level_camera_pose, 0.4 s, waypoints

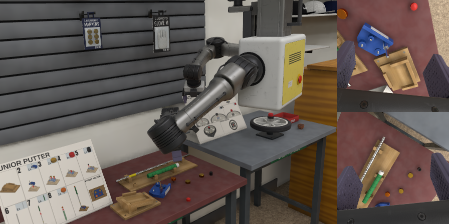R 123 401 1656, 10 88 46, 98 0 -21, 94. L 11 569 1359, 8 100 1, 8 0 -100, 94. Base. Camera 774, -1 27 96, 100 4 0
R531600664510588546598500479094 L503642590508600501508500400094 B500500500

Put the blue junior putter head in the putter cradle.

L490652588507599511509510401054
